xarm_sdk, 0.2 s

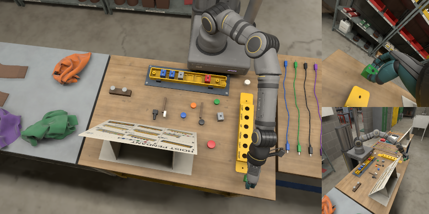R 659 211 73, 6 8 -99, 98 -18 5, 20, tips 13 23 104, 20 55 105, 6 56 105. Base. Camera 789 -56 1035, -36 -13 -92, -17 98 -7
arm.set_servo_cartesian([659.1, 210.8, 73.3, 177.3, -5.4, 79.8])
arm.set_gripper_position(215)
arm.move_thumb(12.8, 22.7, 104.2)
arm.move_index(20.3, 55.5, 105.1)
arm.move_middle(6.1, 55.9, 105.1)
base.move(0.0, 0.0, 0.0)

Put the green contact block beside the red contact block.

arm.set_servo_cartesian([631.5, 172.9, 111.0, 177.8, -3.8, 63.5])
arm.set_gripper_position(60)
arm.move_thumb(14.8, 45.7, 96.2)
arm.move_index(18.5, 43.1, 101.1)
arm.move_middle(5.1, 44.4, 100.7)
